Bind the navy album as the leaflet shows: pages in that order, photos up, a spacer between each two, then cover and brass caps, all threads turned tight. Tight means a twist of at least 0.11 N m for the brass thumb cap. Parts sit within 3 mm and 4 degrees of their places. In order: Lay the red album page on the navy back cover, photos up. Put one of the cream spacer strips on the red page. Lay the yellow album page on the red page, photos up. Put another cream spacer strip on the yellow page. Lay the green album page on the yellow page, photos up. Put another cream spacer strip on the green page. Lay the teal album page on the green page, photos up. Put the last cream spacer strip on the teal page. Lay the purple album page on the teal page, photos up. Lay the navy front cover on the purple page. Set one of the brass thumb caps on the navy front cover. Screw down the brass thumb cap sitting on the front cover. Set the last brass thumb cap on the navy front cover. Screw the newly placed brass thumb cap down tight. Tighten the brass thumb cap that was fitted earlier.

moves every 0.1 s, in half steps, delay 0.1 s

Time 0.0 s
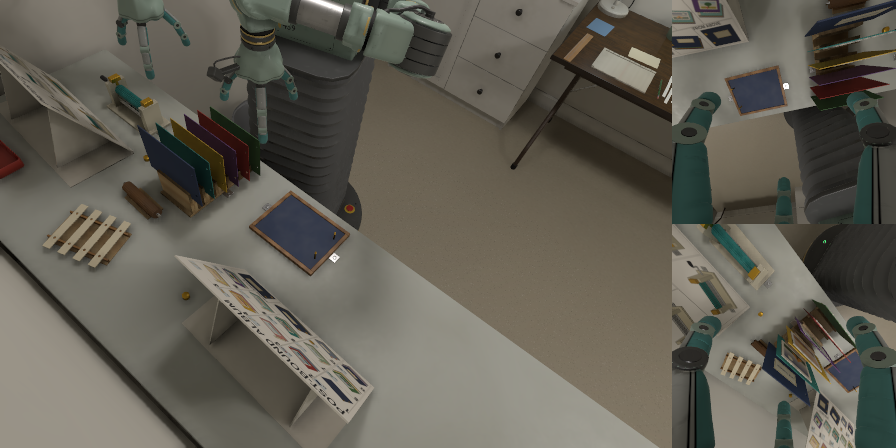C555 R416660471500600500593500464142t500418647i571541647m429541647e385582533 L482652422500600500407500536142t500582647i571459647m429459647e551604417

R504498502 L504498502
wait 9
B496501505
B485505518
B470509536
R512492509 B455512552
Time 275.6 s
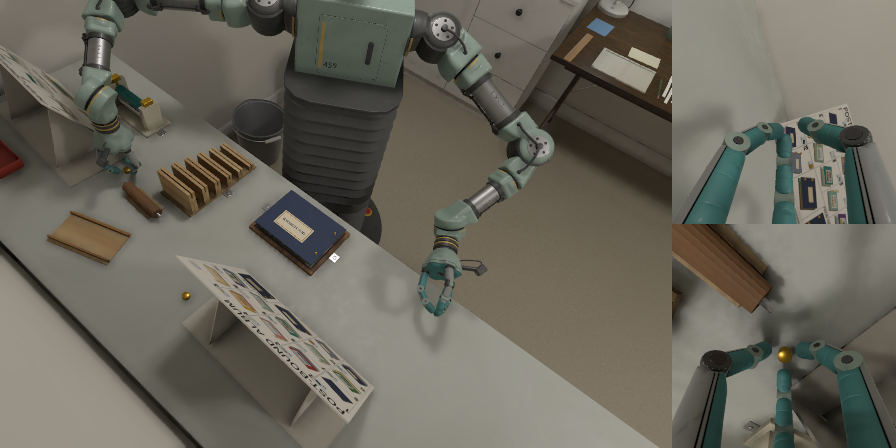C555 R385740449500600500413501549031t500476647i520512646m480512647e387651514 L587722347472508404514402487012t500527647i508496647m495497645e650682442

hold
hold
hold
Rt500505500i497498500m504498500
Rt500506500i496498500m505497500
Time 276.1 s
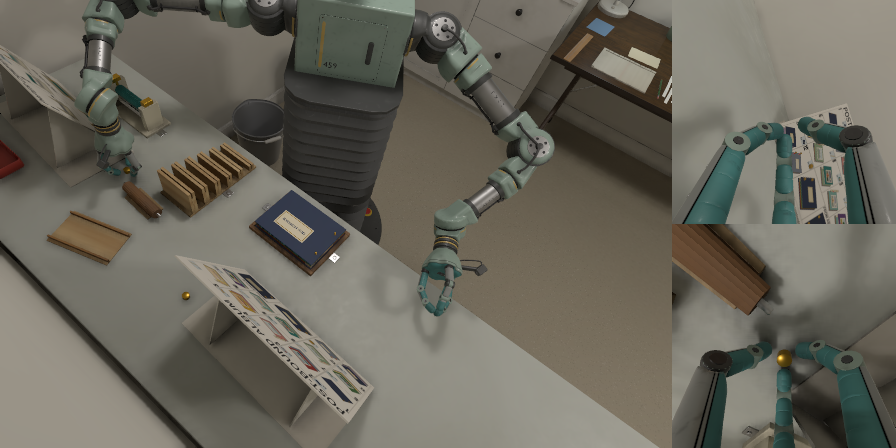C555 R384741449500600500413500549031t500476647i520512646m480512647e387652513 L587722347472508404514402487012t500527647i508496647m495497645e650682442

Rt500506500
Rt500506500i496498501m505497500
Rt500506500i496498500m505497500
Rt500506500i496497500m505497500
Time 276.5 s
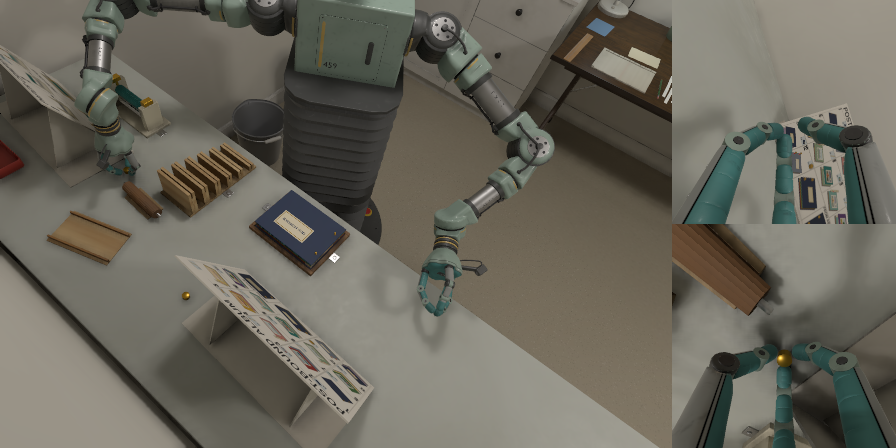C555 R384741449500600500413500549019t500484647i516509647m485509647e387652513 L587722347472508404514402487012t500527647i508496647m495497645e650682442

Rt500502500i495497500m503498500
Rt500503498i497498498m504498498
Rt500507496i492495495m509494495
Rt500512494i487493492m514492491
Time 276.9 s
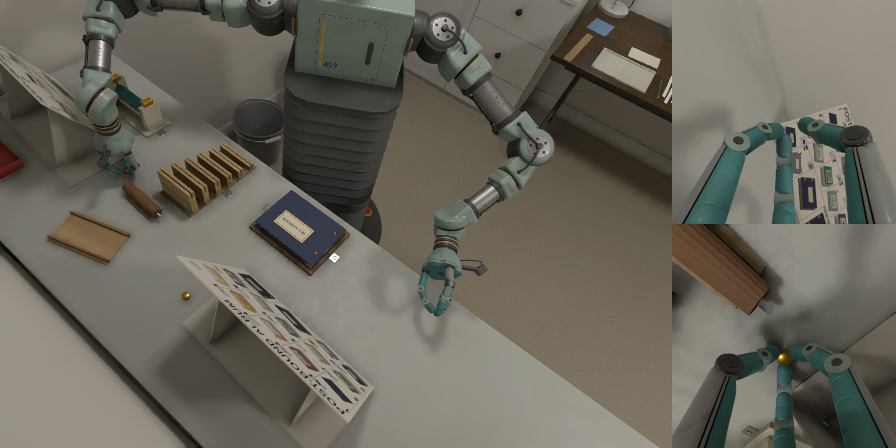C555 R384741449500600500413500549014t500486647i514508647m487508647e387652513 L587722347472508404514402487012t500527647i508496647m495497645e650682442

Rt500512494i486493492m514491491
hold
hold
R500490502
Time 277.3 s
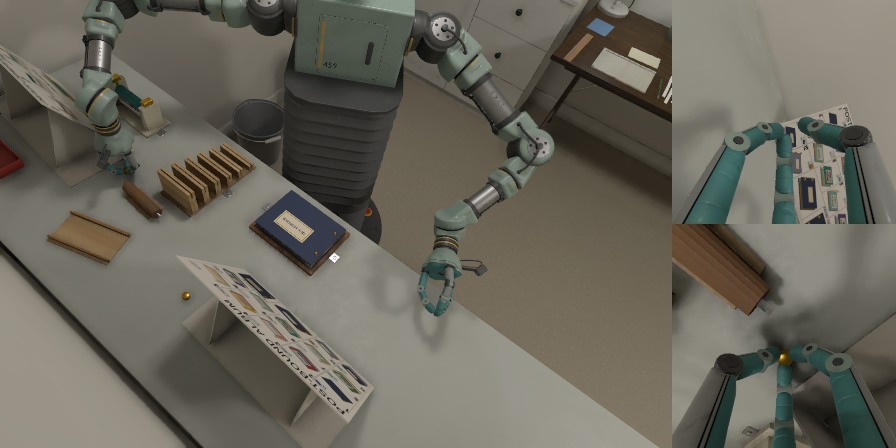C555 R384741449500600500413500549012t500487646i513508646m488507646e387652513 L587722347472508404514402487012t500527647i508496647m495497645e650682442

R502478502
R508460498
R520444493
R539428484
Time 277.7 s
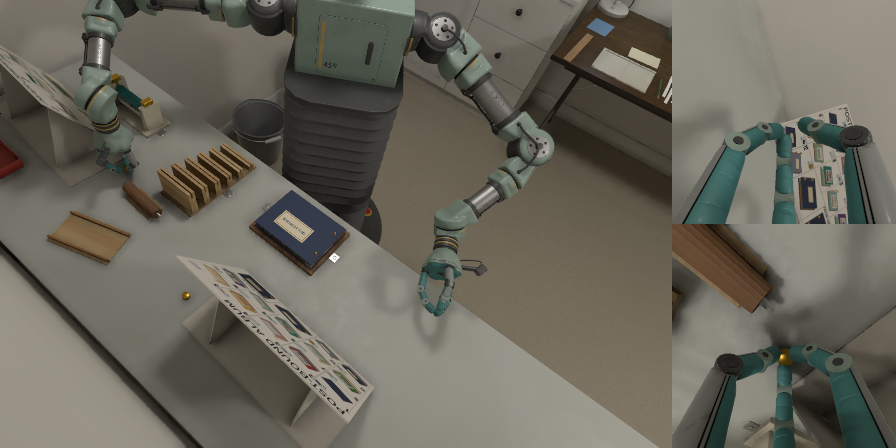C555 R385738449500600500413501549012t500487646i513508646m488507646e387651514 L587722347472508404514402487012t500527647i508496647m495497645e650682442

R561418475
R582414464502500500500
R598414457
R608418451
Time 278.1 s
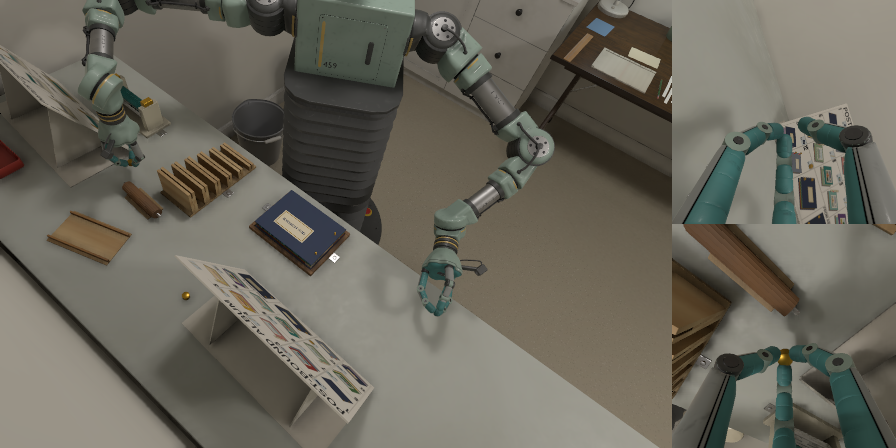C555 R394726445500600500413500549012t500487646i513508646m488507646e387650514 L587722347472508404514402487012t500527647i508496647m495497645e650682442

R615422449e502510426
R619430448502500500500e504508412
R621438446e509506398
R625448442
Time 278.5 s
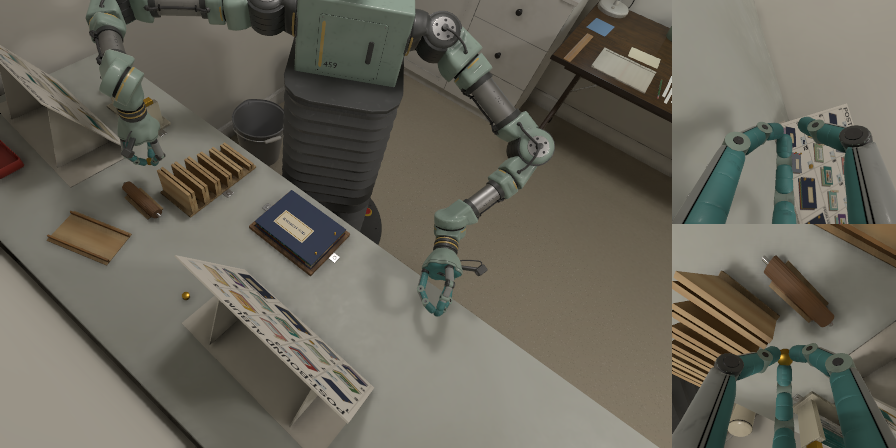C555 R411715437500600501413500549012t500487646i513508646m488507646e387651505 L587722347472508404514402487012t500527647i508496647m495497645e650682442

R625454440
R629464438
R629472436
R631484436500498500500
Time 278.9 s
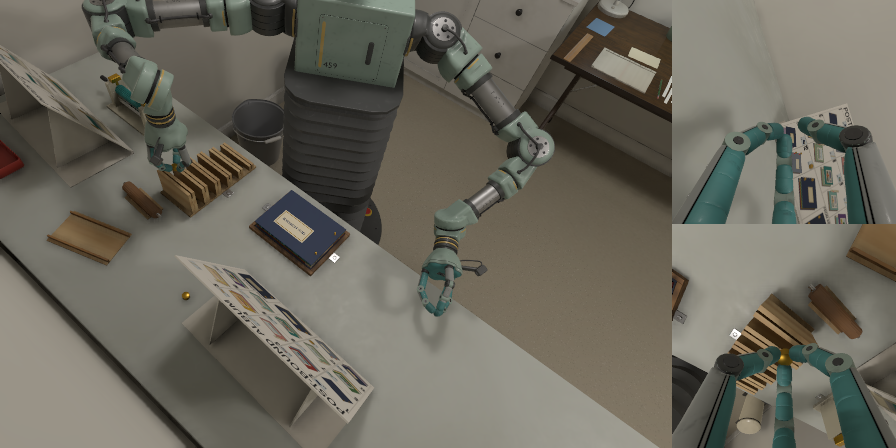C555 R430708427500600501413499549012t500487646i513508646m488507646e390653487 L587722347472508404514402487012t500527647i508496647m495497645e650682442

R631492434
R631502436500496498500
R631508436
R631516436500496498500
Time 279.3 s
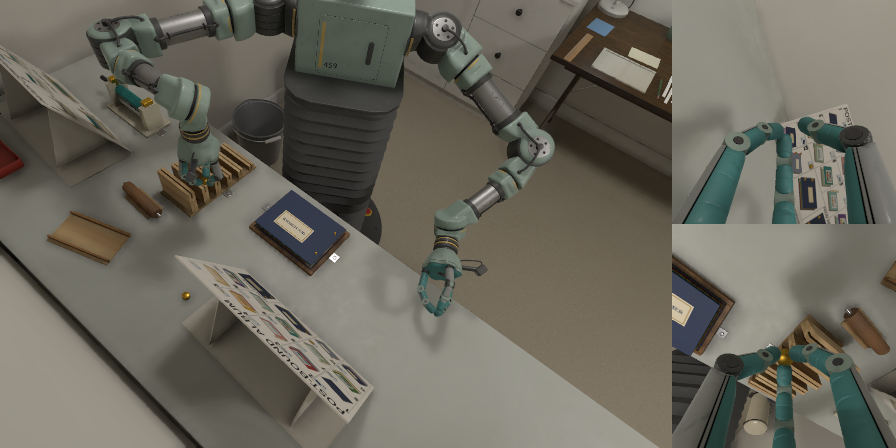C555 R450708417500600501412499548012t500487646i513508646m488507646e398655467 L587722347472508404514402487012t500527647i508496647m495497645e650682442

R631522438500496500500
R629526438500496500500
R629528440498496500500
R629530442498496500500
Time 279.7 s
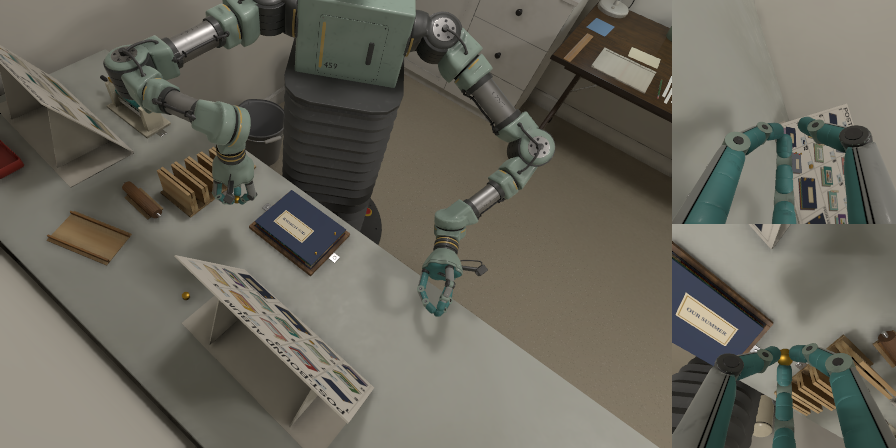C555 R470711407500600502411499546012t500487646i513508646m488507646e411658449 L587722347472508404515402487012t500527647i508496647m495497645e651682443

R631530442498494500500
R631530444498494500500
R631528444498494500500
R633524446498494500500e629522434
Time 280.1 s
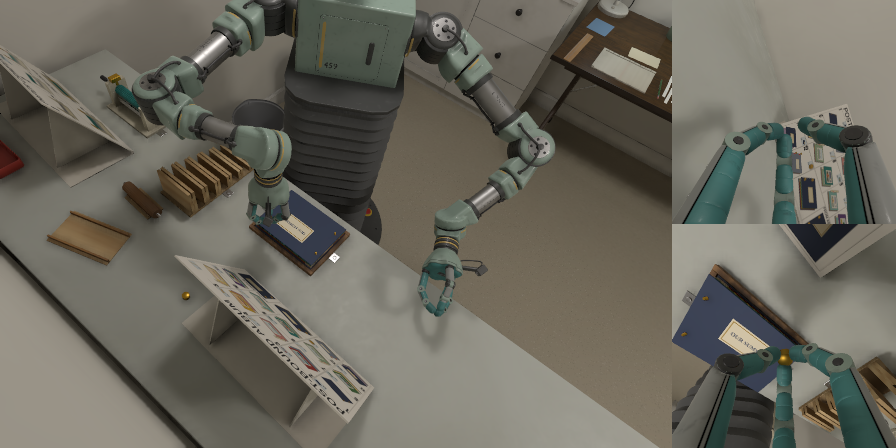C555 R490716397500600502410499544012t500487646i513508646m488507646e428661435 L587723347472508404515402487012t500527647i508496647m495497645e651682443

R631520448496494500500e631520442
R620520456496494500500e622518454
R602522463496494500500m513490492e608516465
R573528475
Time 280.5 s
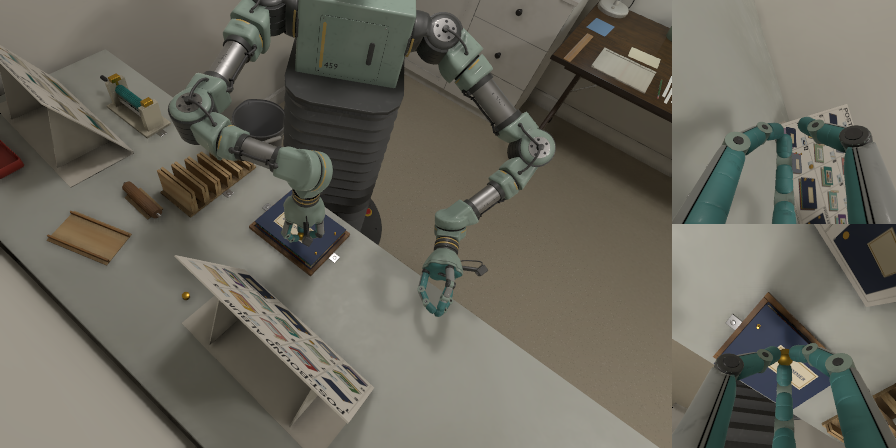C555 R510720389500600501409499541012t500487646i513508646m488507646e447664425 L587723347472508404515402487012t500527647i508496647m495497645e651682443

R549532484
R524530493
R510522498
R502514500
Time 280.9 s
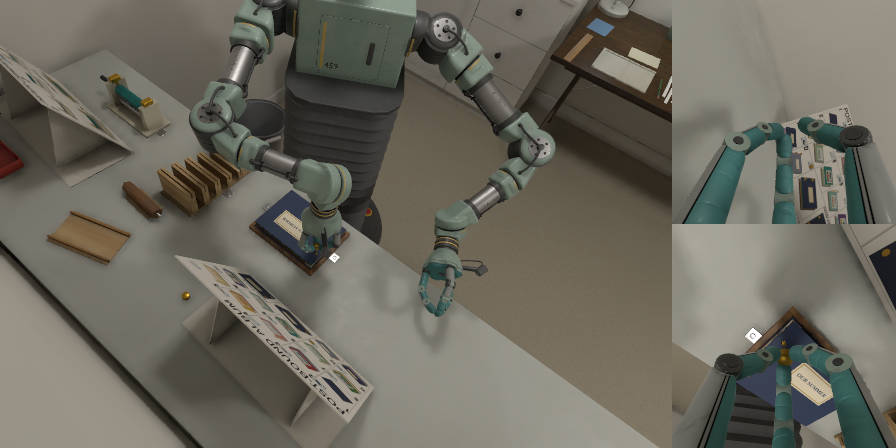C555 R519725386500600500408499540012t500487646i513508646m488507647e458666423 L587723347472508404515402487012t500527647i508496647m495497645e651682443

hold
hold
hold
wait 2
R498496504
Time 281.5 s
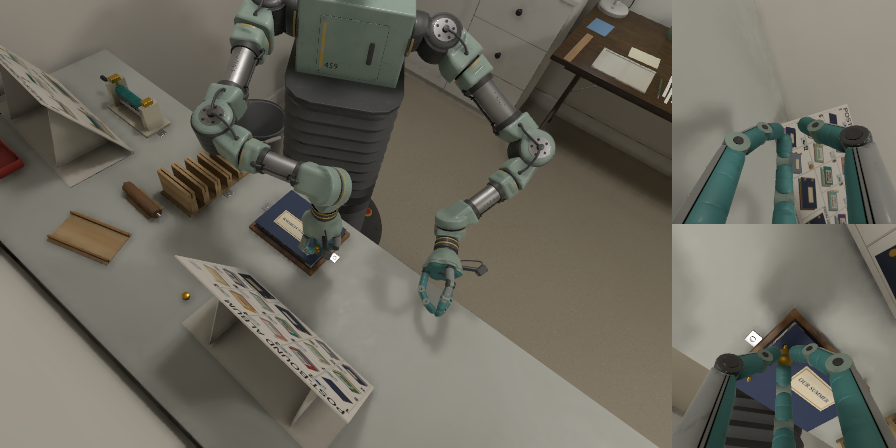C555 R519727386500600500408500540012t500487646i513508646m488507647e458668423 L587723347472508404515402487012t500527647i508496647m495497645e651682443

R494496504
hold
hold
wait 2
R498498502
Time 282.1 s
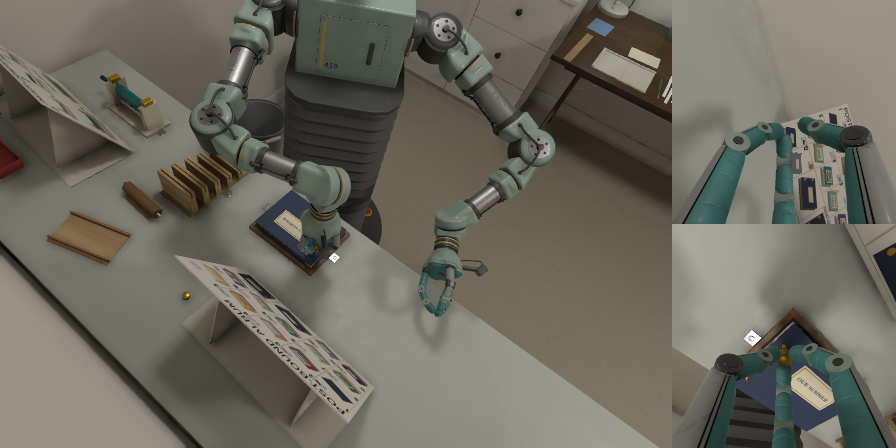C555 R518726386500600500408500540012t500487646i513508646m488507647e458668423 L587723347472508404515402487012t500527647i508496647m495497645e651682443

R498502504
R500506504
R500510504
R502512504
R502512502
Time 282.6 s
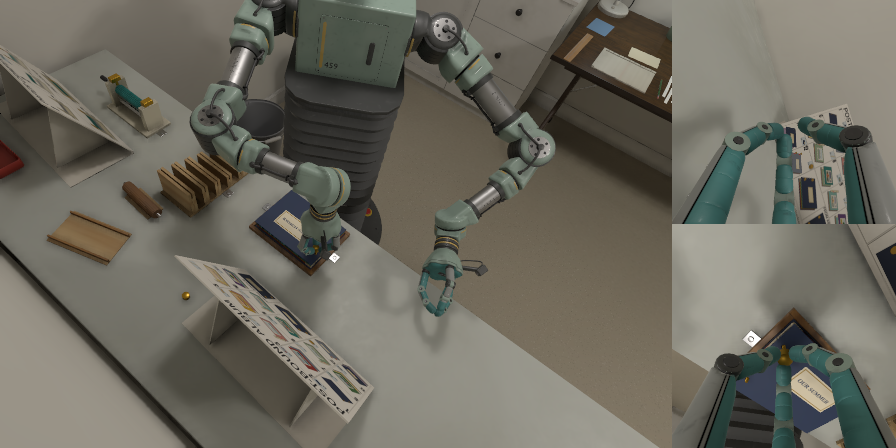C555 R518728386500600500408500540012t500487646i513508646m488507647e458668423 L587723347472508404515402487012t500527647i508496647m495497645e651682443

R502512502
R500512502i487493493m514492491
R498512504
R498512504
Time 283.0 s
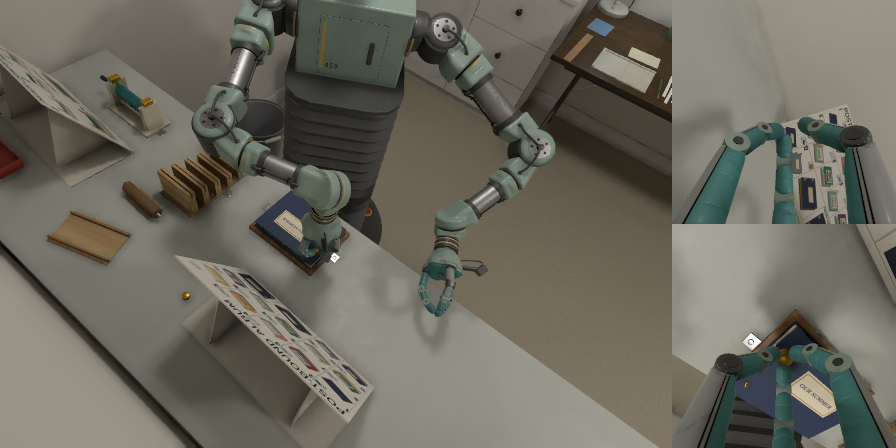C555 R519730386500600500408500540012t500487646i513508646m488507646e458670423 L587723347472508404515402487012t500527647i508496647m495497645e651682443

R498510504
R498510502
R498508502
R498508502
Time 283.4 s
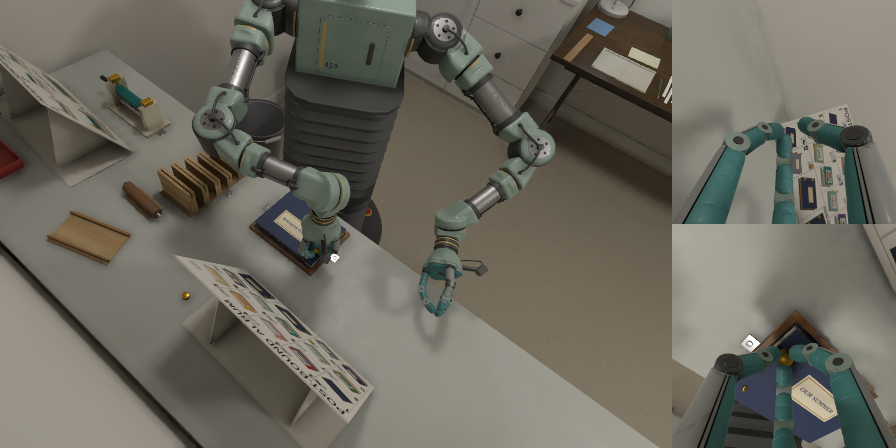C555 R519732387500600500408500540012t500487646i514508646m488507646e459671423 L587722347472508404515402487012t500527647i508496647m495497645e651682443

R498498502
Rm513492493
hold
hold
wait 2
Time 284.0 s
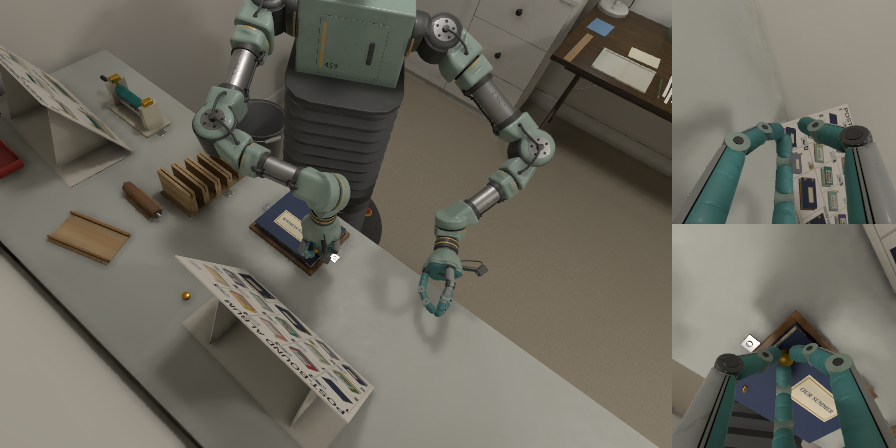C555 R519732387500600500408500540012t500487646i513508646m488507646e459671423 L587723347472508404515402487012t500527647i508496647m495497645e650682443

R498498502500492500500t500508496i490494495m510494495
R496498502500482500500t500503499i496498499m504498499
R496498502500470500500t500499500i501500500m499500500
R496500502500454500500t500498500i502501500m498501500
R496500502500422500500t500497499i503501499m498502499
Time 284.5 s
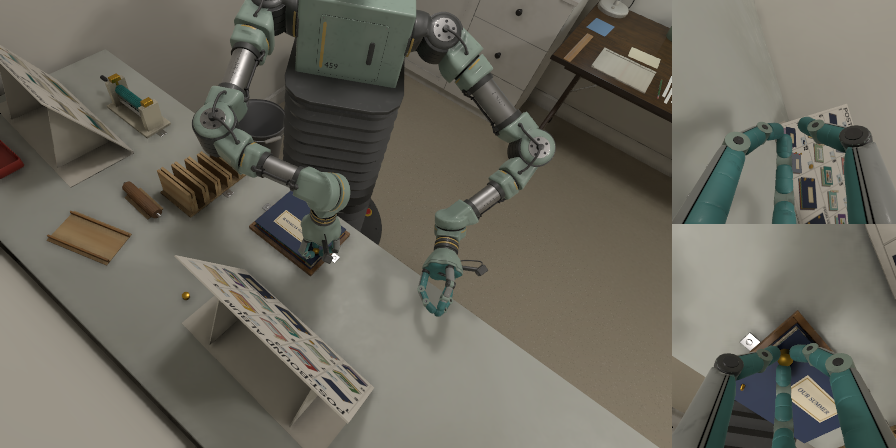C555 R519731386500600500406500533014t500486647i514508647m487507646e458670423 L587722347472508404515402487012t500527647i508496647m495497645e651682443

R496500502500388500500t500496500i504502500m497503500
R498496502500362500500t500495500m496503500e504470492
R498496502500350500500i502501500m497502500
R500496502500344500500m499501500
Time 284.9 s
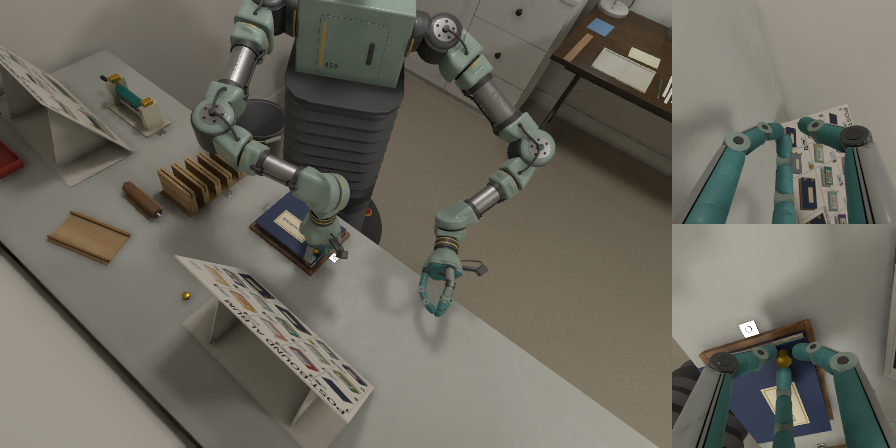C555 R518732386499600500401499485022t500481647i518510646m484509646e458666422 L587723347472508404515402487012t500527647i508496647m495497645e651682443

R500496502500344500500
R498496502502342500500m500500501
R498498502502342500500
R498498502502342500500e506472496
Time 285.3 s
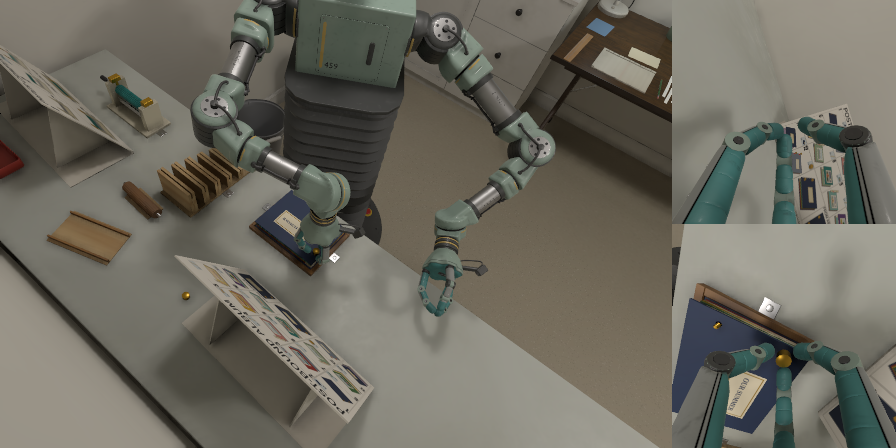C555 R518732386499600500444499417025t500479647i518510646m482510646e458660421 L587722347472508404515402487012t500527647i508496647m495497645e651682443

R498498502502348498500
R500496504500376498500
R498496502500412500500
R500496502500450500500
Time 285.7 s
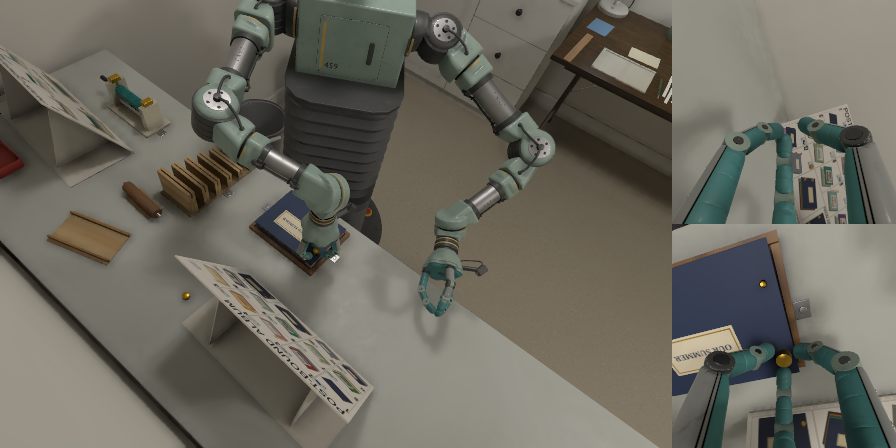C555 R518732386499600500521500402025t500479647i518510646m482510647e459656421 L587723347472508404515402487012t500527647i508496647m495497645e651682443

R498498504500476500500
hold
hold
hold
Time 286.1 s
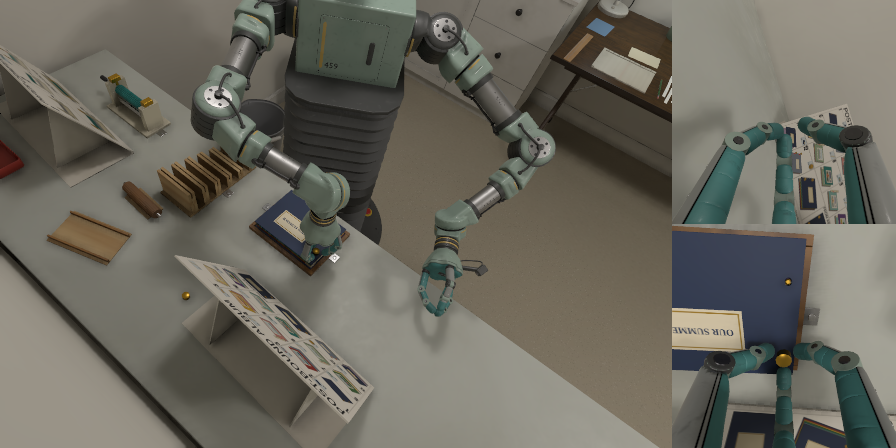C555 R518732386500600500542500409025t500479647i518510646m482510647e459654421 L587723347472508404515402487012t500527647i508496647m495497645e651682443

hold
R500498502500508500500t500505500i496498501m505497500
R500498502500516500500
R500498502500530500500t500505500i496498500m505497500
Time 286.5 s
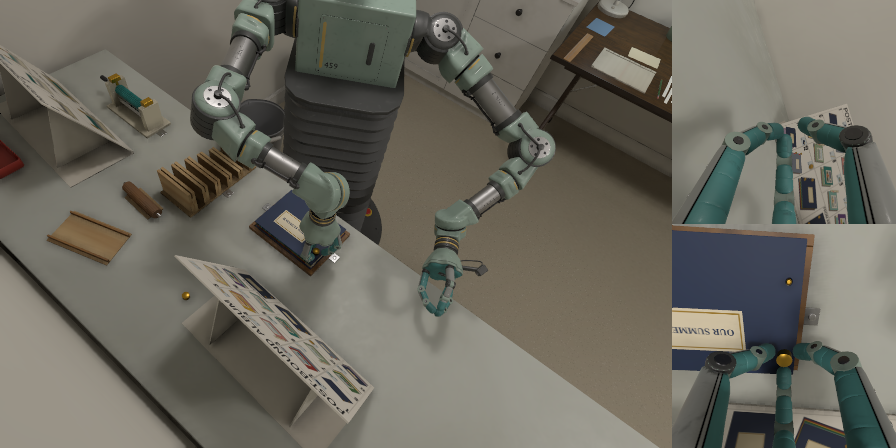C555 R518732386500600500540500409022t500482647i517510647m484509647e459654421 L587722347472508404515402487012t500527647i508496647m495497645e651682443

R498496502500546500500t500505500i495497500m505497500
R498496504500578500500t500501500i495497500m501499500
R498498504500612500500i495497500e498530504
R500498504498638500500t500505497i495497496m507496496
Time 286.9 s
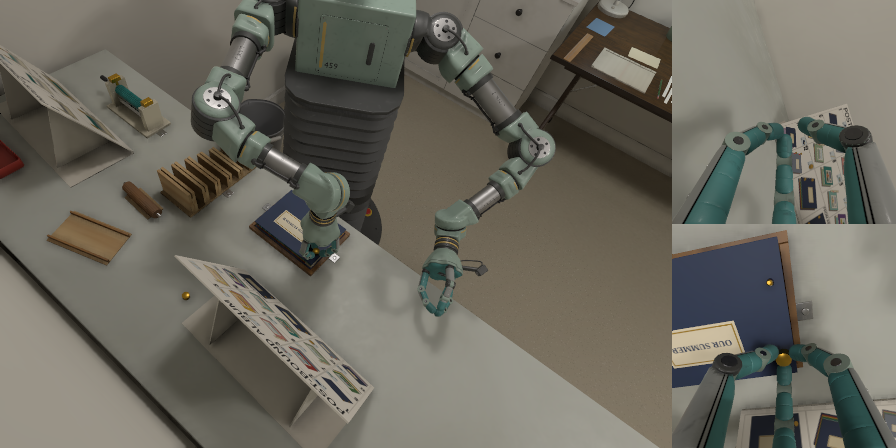C555 R518732386500600500514500401015t500484648i514507648m487508648e459655421 L587722347472508404515402487012t500527647i508496647m495497645e651682443

R498498502498650500500t500509495i490496493m512492493
R498498502498656500500t500510495i489496493m513491492
R498496502498658500500t500510496i488496494m513490492
R498496504500658500500i487495493m514489491e502540506
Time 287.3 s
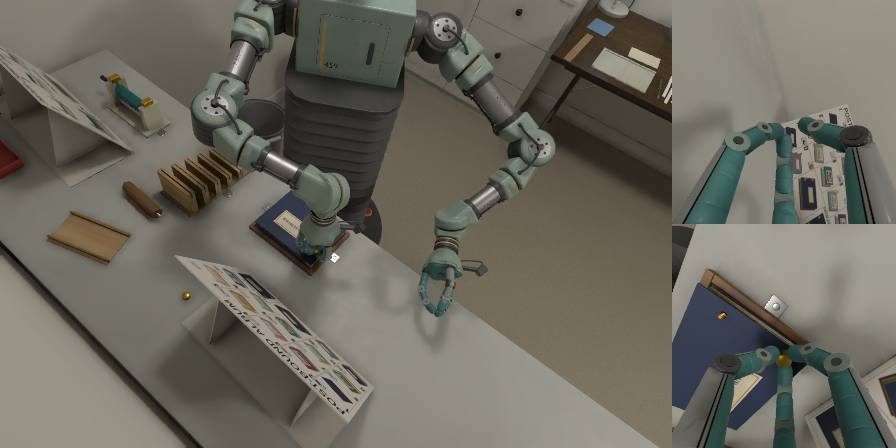C555 R518732386499600500440500420013t500486646i513506646m488508647e458660421 L587723347472508404515402487012t500527647i508496647m495497645e651682443

R498496504500658500500t500510496i486495493m515488491
R498496504500658500500
R498496502498658500500m514489491
R498496502498658500500e506542508
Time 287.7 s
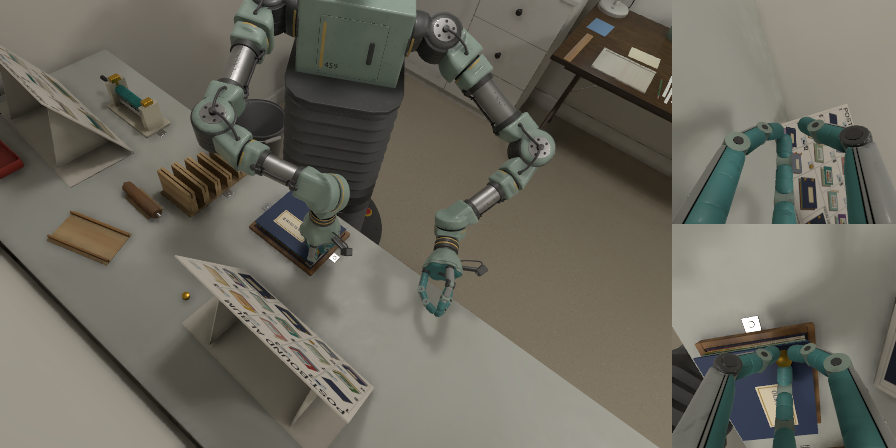C555 R518732386500600501400500490012t500486646i513506646m488508647e458666422 L587723347472508404515402487012t500527647i508496647m495497645e651682443

R500496502498658500500
R500496502498658500500e508530506
R500496502500658500500t500511495i486496493m514488491e508518502
R500496504500658500500e508508500
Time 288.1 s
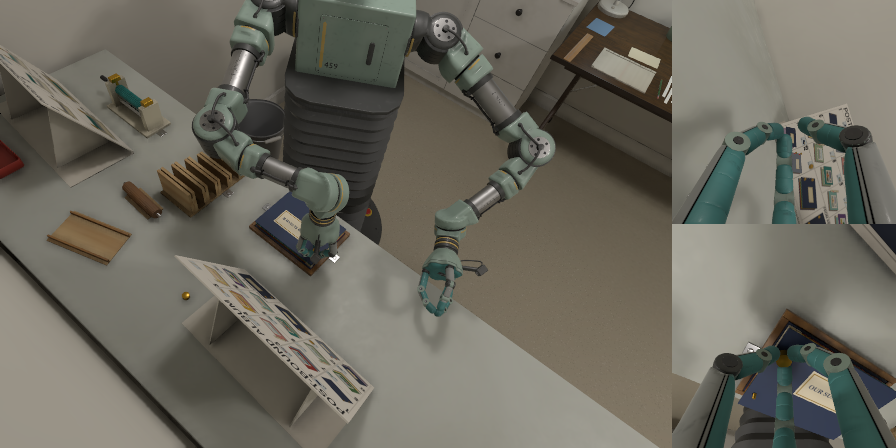C555 R518732386500600500426500567012t500486646i512506646m488508647e458672424 L587722347472508404515402487012t500527647i508496647m495497645e651682443

R498496504500654500500e506502498
R500496504500636500500
R500496504500610500500e504496498
R500496502500572500500
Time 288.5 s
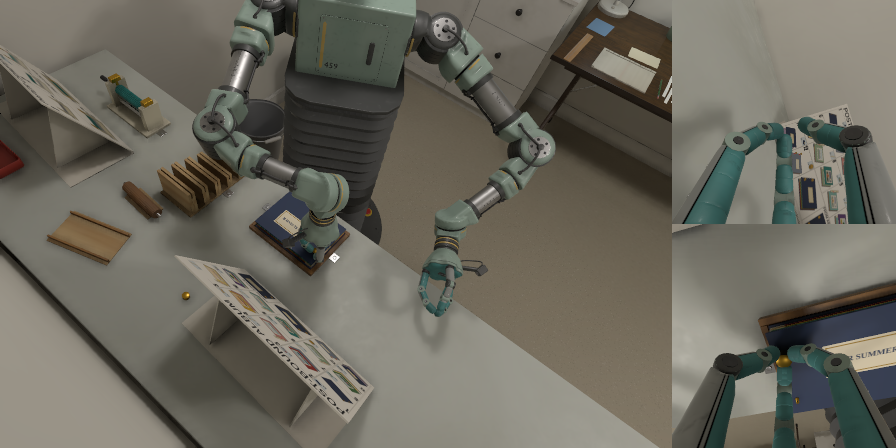C555 R518732386500600500495500600012t500486647i512506646m488508647e459673424 L587723347472508404515402487012t500527647i508496647m495497645e651682443

R500496502500540500500t500509496i487497494m512489492
Rt500510495i485497493m514488491
Rt500507497i489499496m510490494
Rt500508496i488498495m511489493
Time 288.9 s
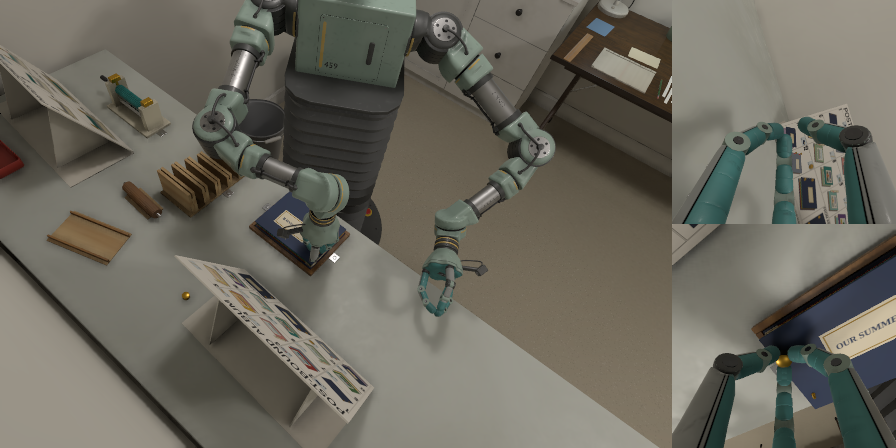C555 R518732386500600500520500598012t500486647i512507646m488507647e459673424 L587723347472508404515402487012t500527647i508496647m495497645e651682443

Rt500509495i487497493m513488491
R500496504500498500500t500508496i489497495m511491493
R500496502500492500500t500503499i497499499m504497498
R500496502500482500500t500499500i501500500m500501500
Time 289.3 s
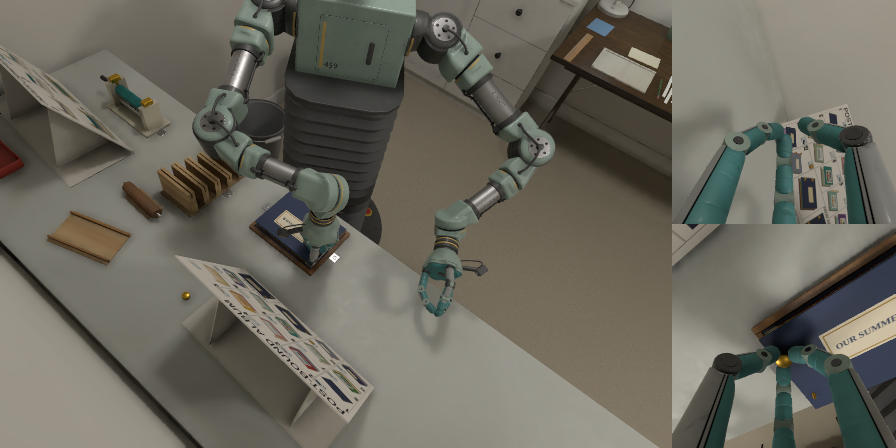C555 R518732386500600500520500598013t500486646i512507646m487507647e459673424 L587723347472508404515402487012t500527647i508496647m495497645e651682443

R500496502500470500500t500498500i502501500m498501500
R498498504500454500500t500497500i503502500m497502500
R498498504500420500500t500496500i503502500m496502500
R498498502500388500500t500495500i504502500m496503500
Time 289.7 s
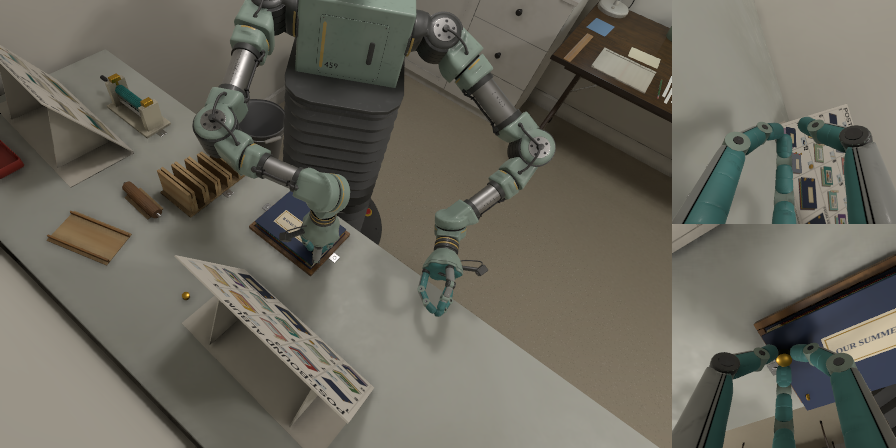C555 R519732387500600500503500600019t500483647i515509647m485509648e459671424 L587723347472508404515402487012t500527647i508496647m495497645e651682443

R498496502500362500500t500497500i503501500m497502499
R498498502500350500500m499501499
R498496502500344498500e502466492
R498498502500344498500
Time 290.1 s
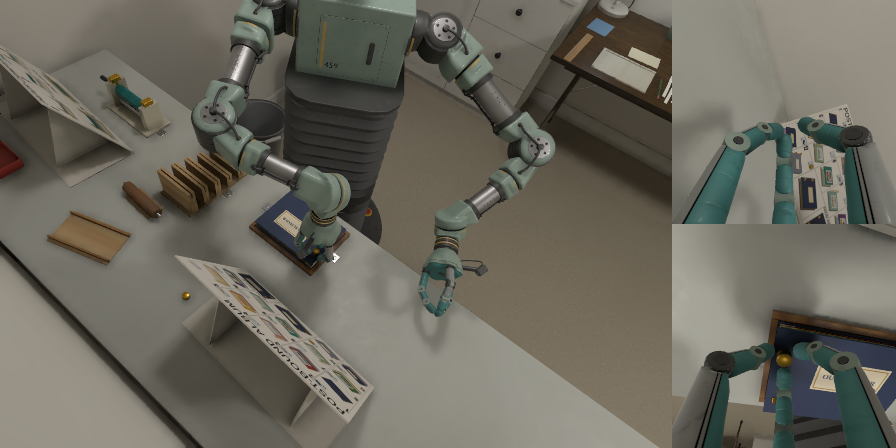C555 R519732386499600500438499578026t500479647i518510647m482511647e458666422 L587723347472508404515402487012t500527647i508496647m495497645e651682443

R498498502502344500500
R498496502500344500500
R498496502500342500500
R498496502500342498500e504474496
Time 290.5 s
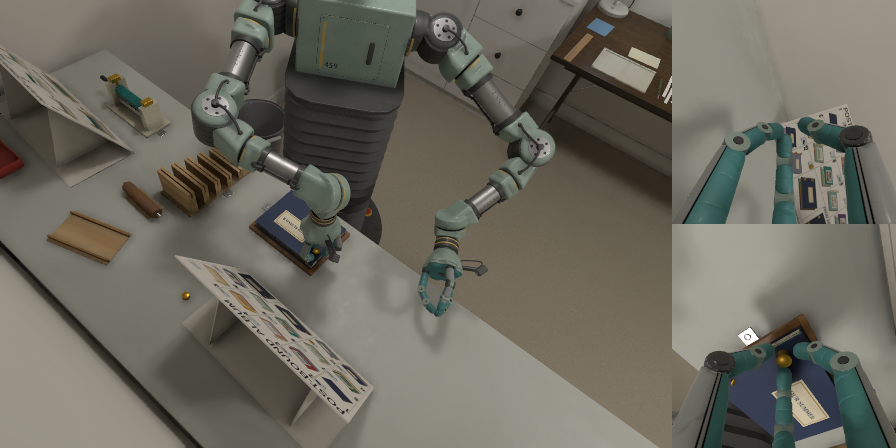C555 R518732386499600500400499507026t500479647i518510647m482511647e459660421 L587723347472508404515402487012t500527647i508496647m495497645e651682443

R498496504502342500500
R498498504502342500500
R498498502500342500500
R498498502500342500500
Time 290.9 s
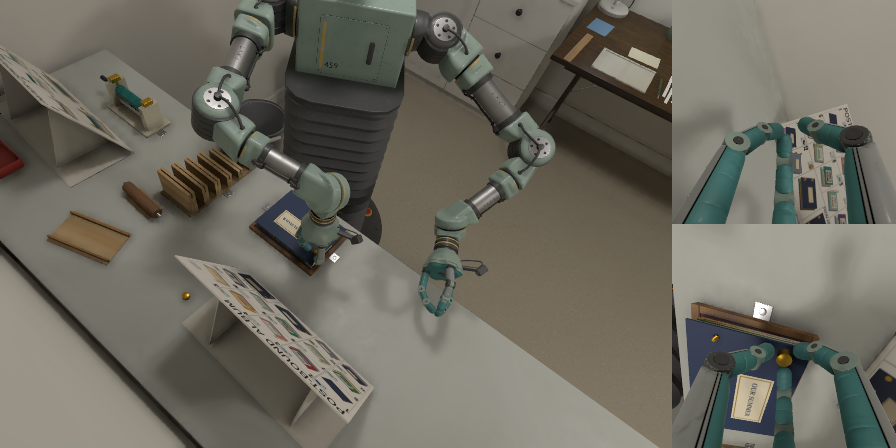C555 R518732386499600500428499431026t500479647i518510647m482511647e459655421 L587722347472508404515402487012t500527647i508496647m495497645e651682443

R498498502500342500500
R498496502502346500500
R498496502502364500500
R498496502502390500500e508492498
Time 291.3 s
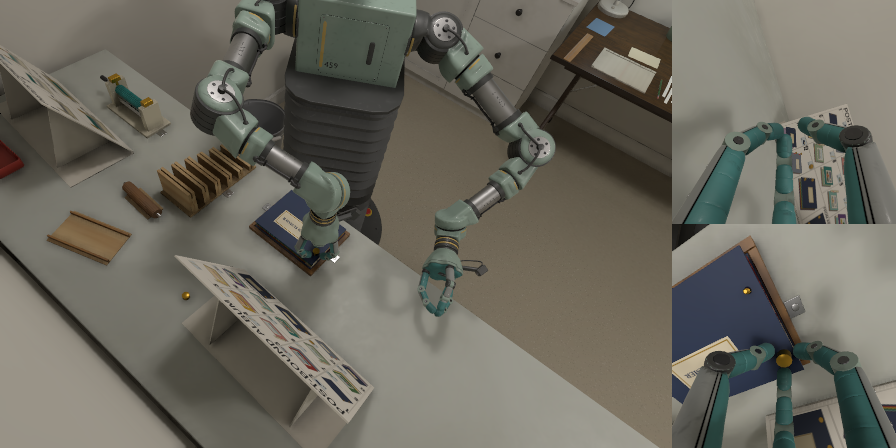C555 R518732386499600500502500400026t500479647i518510647m482511647e460651420 L587723347472508404515402487012t500527647i508496647m495497645e650682443

R498498504500428500500
R498498504500460500500
hold
hold
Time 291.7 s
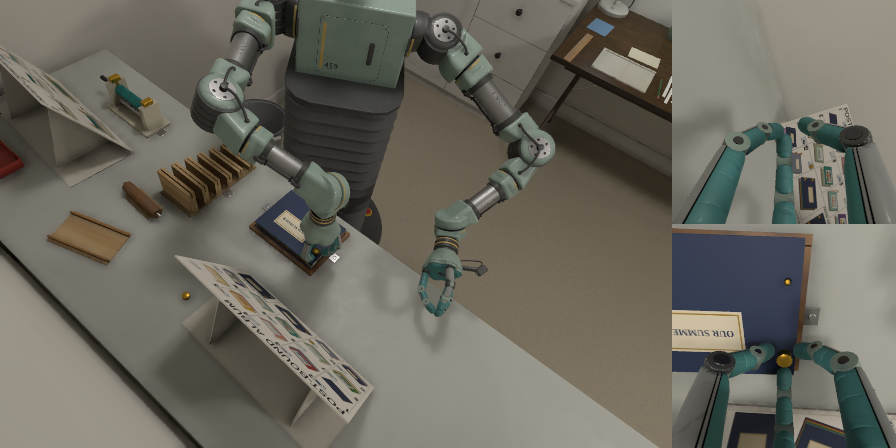C555 R518732387499600500541500409026t500479647i518510647m482511647e461649420 L587723347472508404515402487012t500527647i508496647m495497645e651682443

hold
hold
R500498502500508500500t500505500i496498500m504498500
R500498502500518500500i495497500m504497500
R500498502500530500500t500506500m504497500
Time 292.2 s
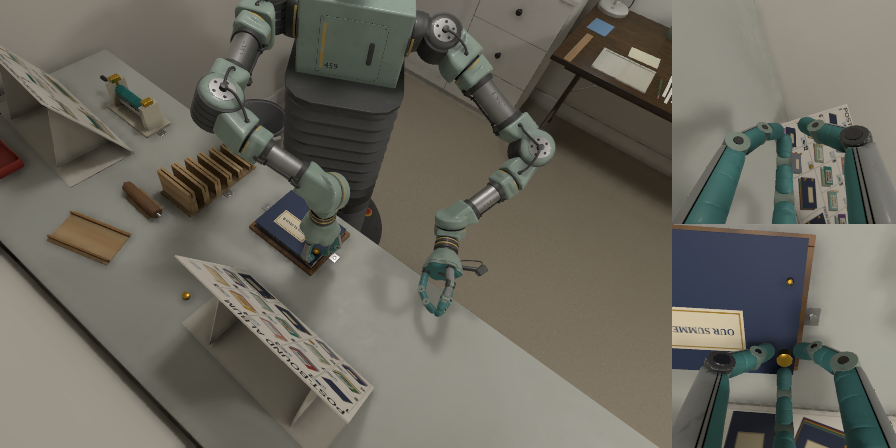C555 R518732386499600500542500409025t500480647i518510647m483510647e461649420 L587722347472508404515402487012t500527647i508496647m495497645e651682443

R500496504500546500500t500506500i495497500m505497500
R498496504498578500500t500501500i495497500m505497500
R498496502498612500500t500502499i498499499m501499499
R498498502498638498500t500506497i493497496m506496496
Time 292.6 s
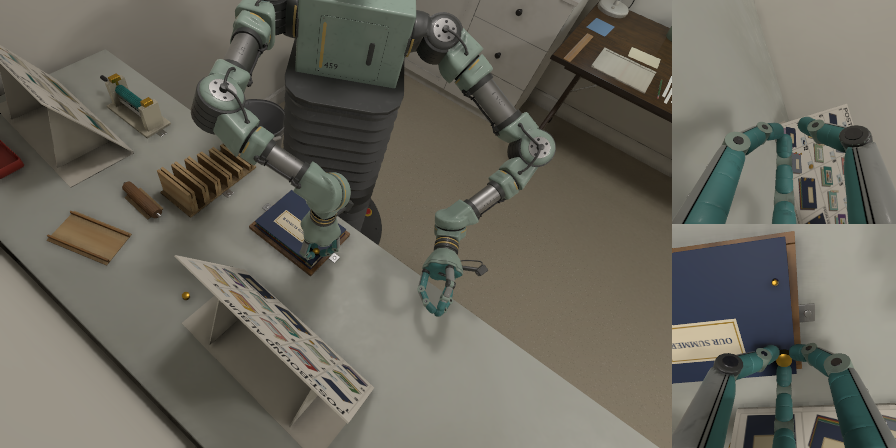C555 R518732387499600500521500402015t500485648i514507648m487508648e461650420 L587722347472508404515402487012t500527647i508496647m495497645e651682443

R498498502498650498500t500511495i488494493m510493493
R498498502498656500500t500513494i485492491m514491492
R498496502500658500500m513491492e496536504
R500496504500658500500
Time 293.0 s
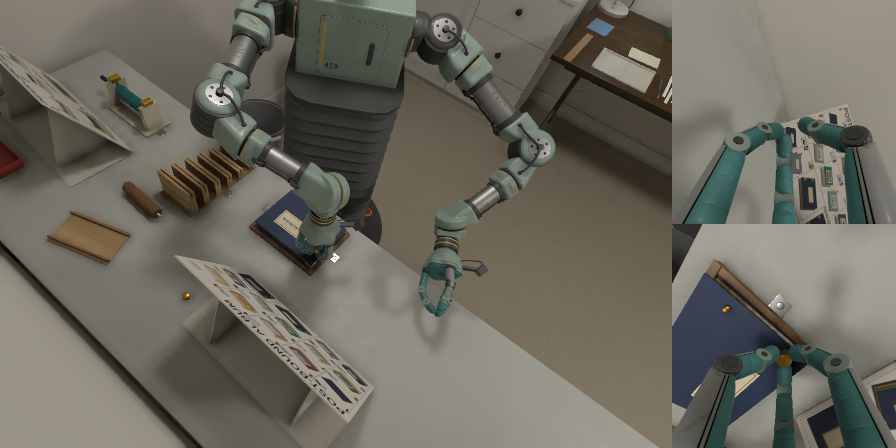C555 R518732386500600500449500414013t500486647i513507647m488508646e460653420 L587723347472508404515402487012t500527647i508496647m495497645e651682443

R500496504500658500500
R500496504498658500500
R498496502498658500500
R498496502498658500500
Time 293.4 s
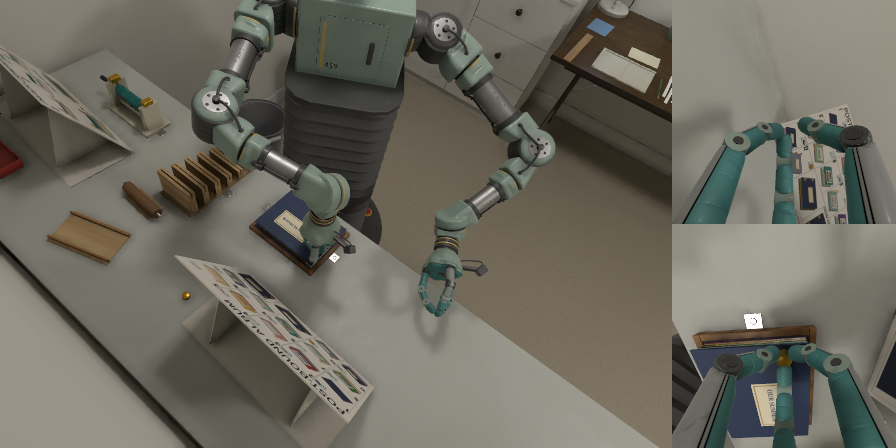C555 R518732386500600501405500470012t500486647i513507647m488508646e459658421 L587723347472508404515402487012t500527647i508496647m495497645e651682443

R498496502498658500500e504540504
R498496504500658500500
R498496504500658500500
R498496504500658500500
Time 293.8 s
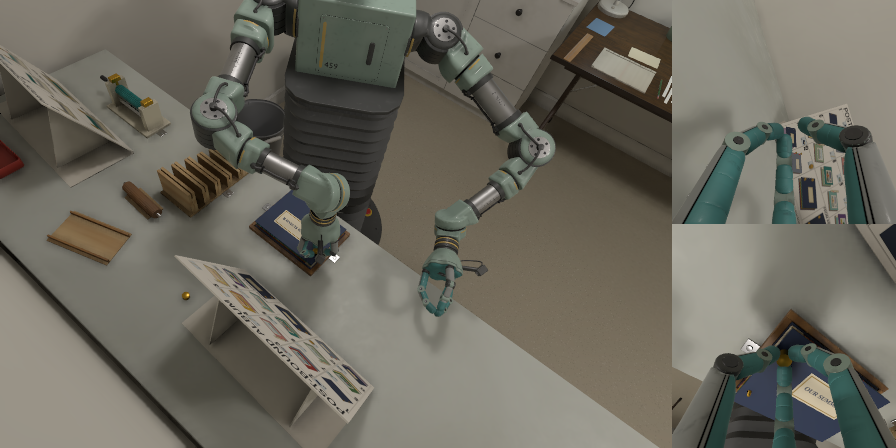C555 R518732386500600500414500551012t500486647i513507647m488508646e458664422 L587723347472508404515402487012t500527647i508496647m495497645e651682443

R500496502498658500500
R500496502498658502500
R500496502498658502500m511490493
R500496502500658500500
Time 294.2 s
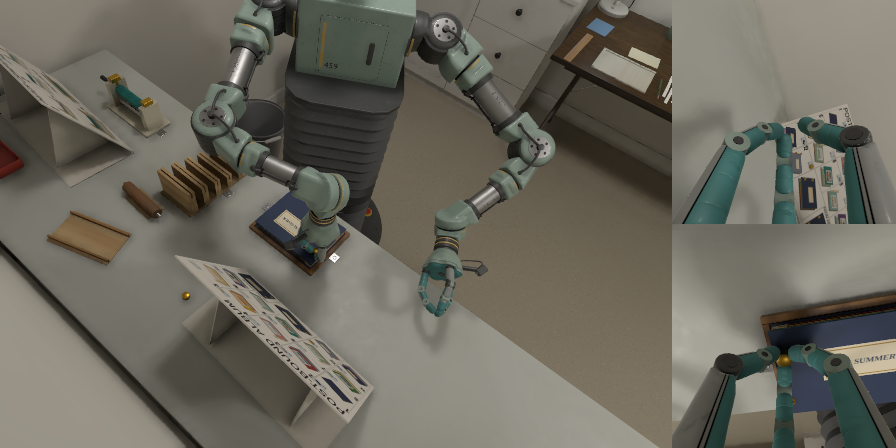C555 R518732386500600500490500599012t500486647i513507647m488508646e458669423 L587723347472508404515402487012t500527647i508496647m495497645e651682443

R498498504500658500500e506520504
R498496504500656500500e506508500
R498496504498650500500e502502500
R500496502498614500500
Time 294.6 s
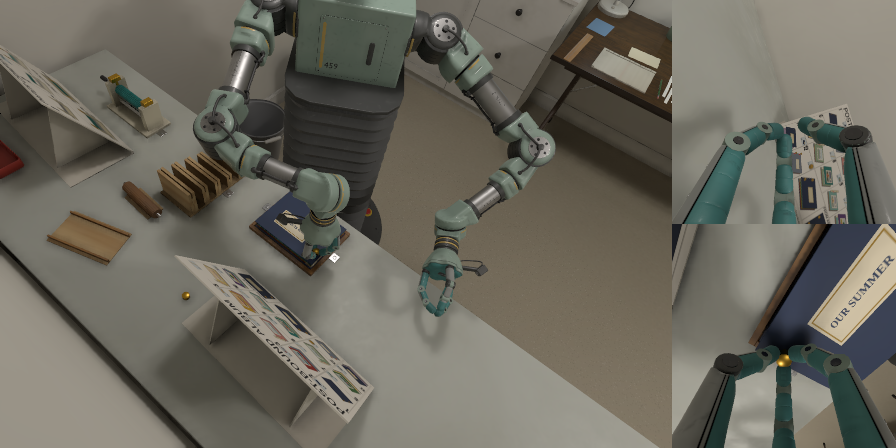C555 R518732386499600500567500574012t500486647i512507647m487507646e459673424 L587723347472508404515402487012t500527647i508496647m495497645e651682443

R500496502498570500500
R500496502500532500500
hold
hold
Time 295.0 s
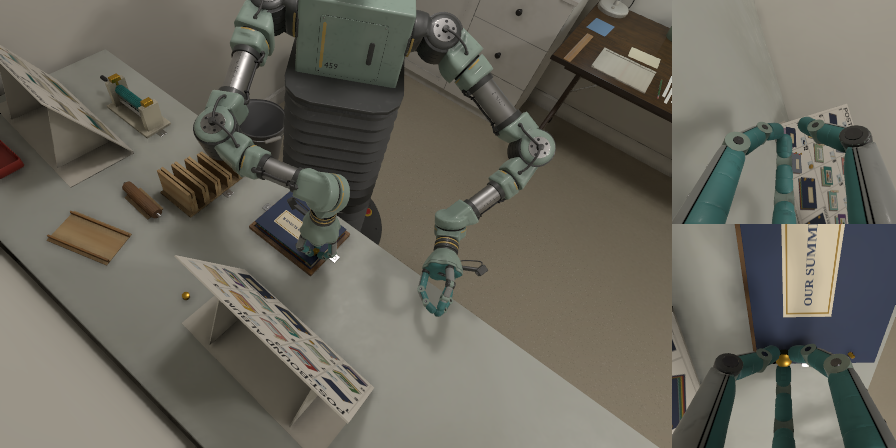C555 R518732386499600500594501534012t500486647i512507647m487507646e459674424 L587722347472508404515402487012t500527647i508496647m495497645e651682443

hold
hold
R498496502500492500500t500506497i493496496m506496496
R498496502500484500500t500501500i499500500m501500500
R498496502500470500500t500499500i501501500m499501500
